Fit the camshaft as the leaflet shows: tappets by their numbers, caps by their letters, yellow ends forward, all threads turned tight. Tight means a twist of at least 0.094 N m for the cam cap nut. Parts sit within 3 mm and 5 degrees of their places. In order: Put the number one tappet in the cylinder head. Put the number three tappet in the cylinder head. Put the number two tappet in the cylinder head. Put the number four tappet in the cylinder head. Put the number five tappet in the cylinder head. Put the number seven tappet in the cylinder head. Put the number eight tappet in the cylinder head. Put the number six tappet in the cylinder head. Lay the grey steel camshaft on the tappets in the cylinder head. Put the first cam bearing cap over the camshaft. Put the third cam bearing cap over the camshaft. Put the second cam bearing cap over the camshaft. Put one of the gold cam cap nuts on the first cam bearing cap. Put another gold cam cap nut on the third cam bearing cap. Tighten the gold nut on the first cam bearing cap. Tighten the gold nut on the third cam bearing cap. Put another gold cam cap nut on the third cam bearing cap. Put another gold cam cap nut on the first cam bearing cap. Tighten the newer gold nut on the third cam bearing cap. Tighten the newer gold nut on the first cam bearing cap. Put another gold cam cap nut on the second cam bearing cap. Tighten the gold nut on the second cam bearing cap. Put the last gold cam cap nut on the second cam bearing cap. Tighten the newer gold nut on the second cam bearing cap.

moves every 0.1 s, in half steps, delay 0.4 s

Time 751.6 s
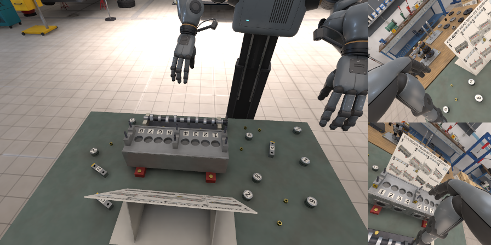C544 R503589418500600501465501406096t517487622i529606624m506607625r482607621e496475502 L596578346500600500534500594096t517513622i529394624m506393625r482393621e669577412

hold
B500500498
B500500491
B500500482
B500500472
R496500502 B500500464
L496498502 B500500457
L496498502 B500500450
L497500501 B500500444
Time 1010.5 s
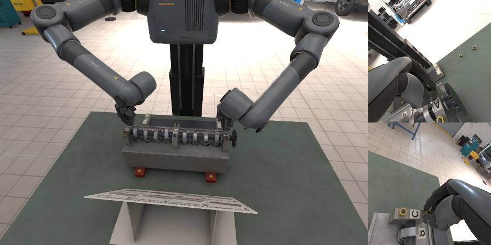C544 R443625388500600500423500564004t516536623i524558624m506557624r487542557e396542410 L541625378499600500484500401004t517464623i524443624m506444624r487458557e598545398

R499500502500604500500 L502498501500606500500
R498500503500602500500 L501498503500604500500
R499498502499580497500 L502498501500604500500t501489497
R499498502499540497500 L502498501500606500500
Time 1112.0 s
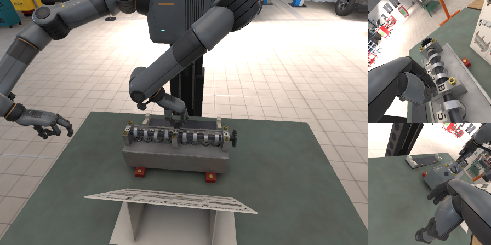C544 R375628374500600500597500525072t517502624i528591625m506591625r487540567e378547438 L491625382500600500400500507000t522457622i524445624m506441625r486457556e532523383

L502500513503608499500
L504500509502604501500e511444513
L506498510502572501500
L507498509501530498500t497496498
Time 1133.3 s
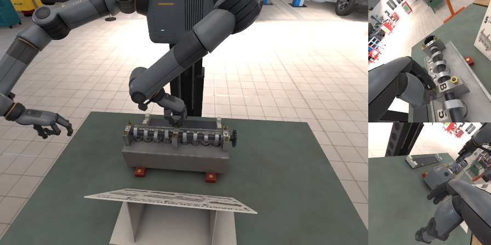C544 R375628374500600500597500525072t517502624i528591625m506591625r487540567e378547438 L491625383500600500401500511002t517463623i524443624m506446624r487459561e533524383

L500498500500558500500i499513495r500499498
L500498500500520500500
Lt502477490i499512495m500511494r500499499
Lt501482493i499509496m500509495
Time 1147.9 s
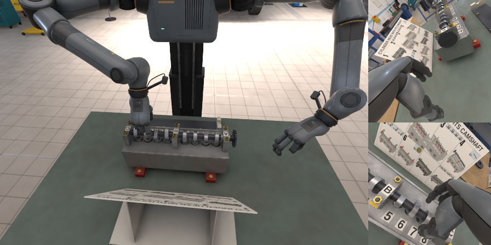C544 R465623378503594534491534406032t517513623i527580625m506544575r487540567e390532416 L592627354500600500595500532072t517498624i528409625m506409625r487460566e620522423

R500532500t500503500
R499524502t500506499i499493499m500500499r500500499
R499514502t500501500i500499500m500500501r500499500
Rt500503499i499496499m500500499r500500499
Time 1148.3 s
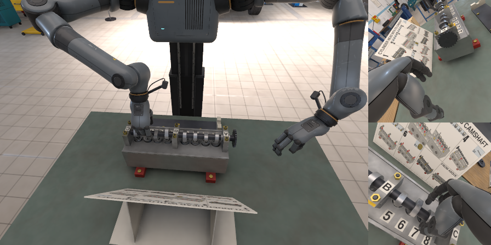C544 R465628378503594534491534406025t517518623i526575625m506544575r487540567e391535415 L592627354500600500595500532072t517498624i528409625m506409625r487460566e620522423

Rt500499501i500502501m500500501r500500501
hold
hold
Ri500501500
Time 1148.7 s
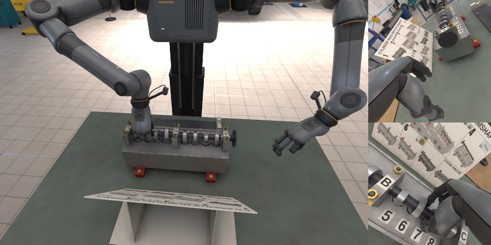C544 R464634378503594534491534406017t517522623i526569624m506544575r487540566e392538415 L592628354500600500595500532072t517498624i528409625m506409625r487460566e620522423

R500500500496500500500
R499498502490500501500
R498498503486500501500
R500498504486500501500
R501498503488500500500
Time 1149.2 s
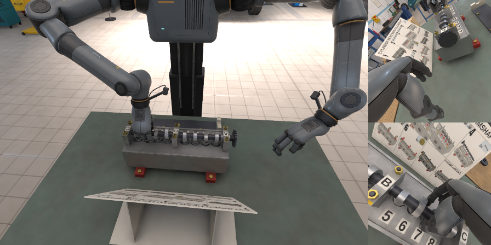C544 R465634378503594533491533406019t517521624i526571625m506544575r487540567e391538415 L592628354500600500595500532072t517498624i528409625m506409625r487460566e620522423

hold
hold
Rt500504500i500496500
Rt500507500i499494500
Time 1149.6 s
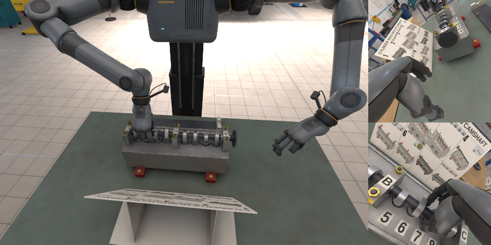C544 R465634379503597524491524403019t517521624i526571625m506544575r487540567e391538416 L592627354500600500595500532072t517498624i528409625m506409625r487460566e620522423

Ri499494500
Rt500505500i499494500
Rt500500499i499494500
Rt500502499i500498499
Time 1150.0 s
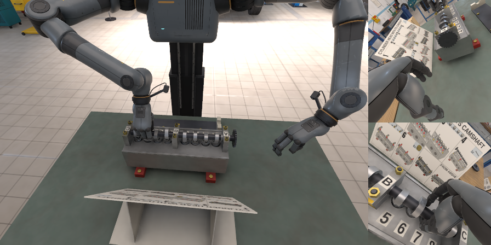C544 R465634378503597523491523403016t517523624i526569625m506544575r487540567e390538416 L592628354500600500595500532072t517498624i528409625m506409625r487460566e620522423

Rt501513497i499488496m500500498r500500498
Rt502524493i498479491m500500497r500500497
Rt504531488i498472486
R500500500504500500500m500500497r500500497
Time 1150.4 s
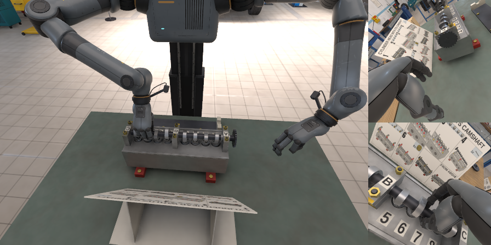C544 R465633378503597523491523403010t517527624i525564626m506544575r487540567e390538416 L592627354500600500595500532072t517498624i528409625m506409625r487460566e620522423

R499500497510500499500i498472487m500500497r500500497
R499500497513500498500t504529489m500500497r500500497
R499498497512498500500m500500497r500500497
R499498497510498499500
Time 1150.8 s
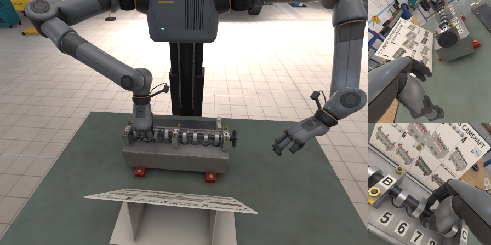C544 R465634379502597523491523403007t516529623i525562625m506544573r487540564e390538416 L592627354500600500595500532072t517498624i528409625m506409625r487460566e620522423

Rm500500497r500500497
R500498500503500499500
Rm500500497r500501498
hold
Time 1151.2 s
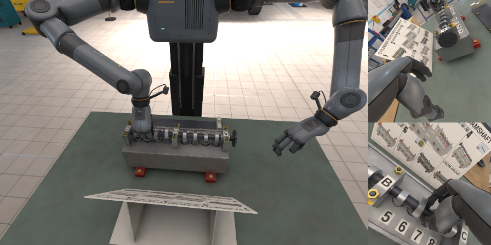C544 R465634378503595532491533406007t516529623i525562625m506544568r487540560e391538415 L592628354500600500595500532072t517498624i528409625m506409625r487460566e620522423

hold
Rm500501498r500501499
hold
hold
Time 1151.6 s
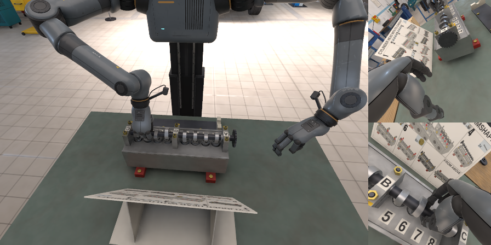C544 R465634378503594534490534406007t516529623i525562625m506544565r487541558e392538415 L592628354500600500595500532072t517498624i528409625m506409625r487460566e620522423

hold
R502498501503498499500
R500498500505498499500
R500498500505498499500
R500498500504498500500
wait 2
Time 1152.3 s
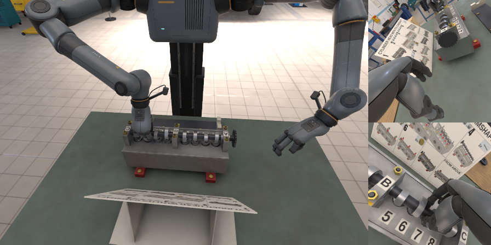C544 R465634378503594535490535407007t516529623i525562625m506545563r487542557e392538414 L592628354500600500595500532072t517498624i528409625m506409625r487460566e620522423

R501496503t503522492i498478491r500501500
Rt501508498i499492498
Rt500499500i500501500r500499500
R500498500t500498500r500499500
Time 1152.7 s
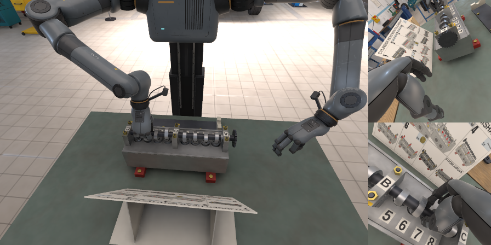C544 R465634378503593538491538408007t516530623i525563625m506545563r487542557e392538414 L592628354500600500595500532072t517498624i528409625m506409625r487460566e620522423

Rt500498500i500501500
Rt500498500i500501500
Rt500495500i500505500m500500502r500500502
Rt501494500i501507499m500499506r500499505
Ri501505499m500498507r500498506
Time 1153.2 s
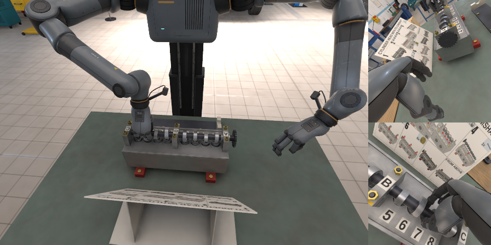C544 R465633378503593537491538408011t516527624i525565625m506545563r487542557e392537414 L592627354500600500595500532072t517498624i528409625m506409625r487460566e620522423

Ri500502500m500499507r500499506
Rm500500506r500500505
hold
hold
Rr500500501
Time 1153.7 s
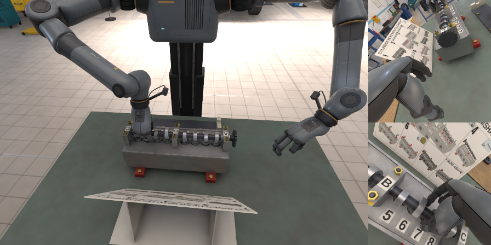C544 R465633378503593538491538408019t517522624i526571625m506544569r487540561e392537414 L592628354500600500595500532072t517498624i528409625m506409625r487460566e620522423

hold
R500502500
hold
hold
hold
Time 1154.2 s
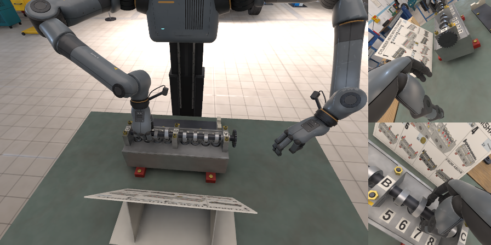C544 R465633378503593538491538408020t517521623i526571625m506544574r487540566e392537414 L592628354500600500595500532072t517498624i528409625m506409625r487460566e620522423

R500474500t500495500i501506500
R493446500t500489500i501511500
R462436501496504500500t500484500i502516500
R427440498488506500500t500486500i501514500
R400454496486506501500t500491500
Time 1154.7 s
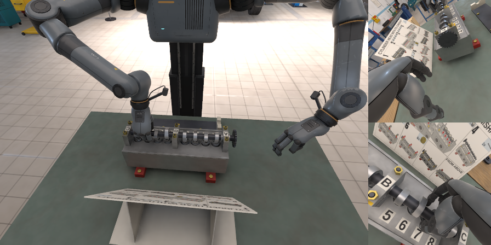C544 R465634378503593538491538408020t517521623i526571625m506544574r487540567e392538414 L592628354500600500595500532072t517498624i528409625m506409625r487460566e620522423

R384474496487506502500
R377488497487506502500
R378494495487506502500
R379498493486506504500
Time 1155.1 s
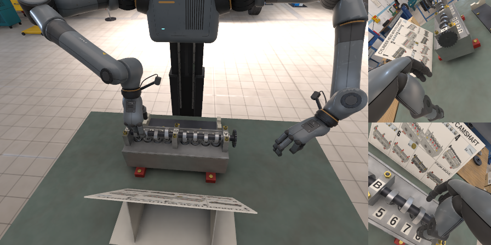C544 R457621378504594533489533406042t517506624i527587625m506544574r487540567e385529422 L592628354500600501595500532072t517498624i528409625m506409625r487460566e620522423

R379500493486506504500
R378502495486506504500
R378502495486508504500
R378508495486508504500
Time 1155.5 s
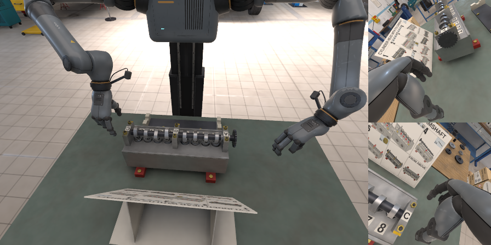C544 R430617377504597523484523404048t517502624i528590625m506544574r487540567e375520442 L592627354500600500595500532072t517498624i528409625m506409625r487460566e620522423

R380514494487506502500
R394522495487506502500
R411530496487506502500
R441536498491504504500
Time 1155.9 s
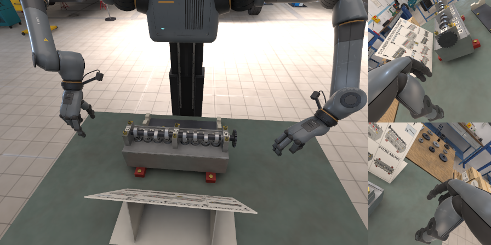C544 R403618375502599512479513403048t517502624i528590625m506544574r487540567e373514457 L592627354500600500595500532072t517498624i528409625m506409625r487460566e620522423

R467536497493502503500
R487522499
hold
hold
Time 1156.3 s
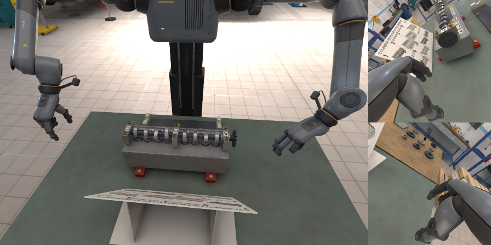C544 R380622374501600503475503403048t517502624i528591625m506544574r487540567e373514461 L592627354500600500595500532072t517498624i528409625m506409625r487460566e620522423

hold
R500500500
hold
hold
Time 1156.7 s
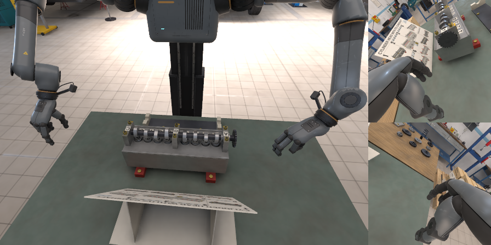C544 R375627374500600500474500404048t517502624i528591625m506544574r487540567e373516459 L592628354500600500595500532072t517498624i528409625m506409625r487460566e620522423

hold
hold
hold
hold
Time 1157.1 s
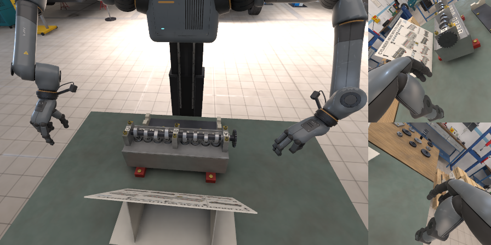C544 R375627374500600500474500404048t517502624i528591625m506544574r487540567e373517459 L592627354500600500595500532072t517498624i528409625m506409625r487460566e620522423

hold
hold
hold
hold
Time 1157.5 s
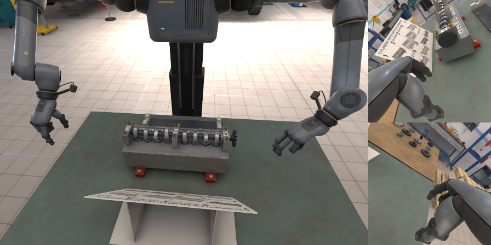C544 R375627374500600500474500404048t517502624i528591625m506544574r487540567e373517459 L592627354500600500595500532072t517498624i528409625m506409625r487460566e620522423

done
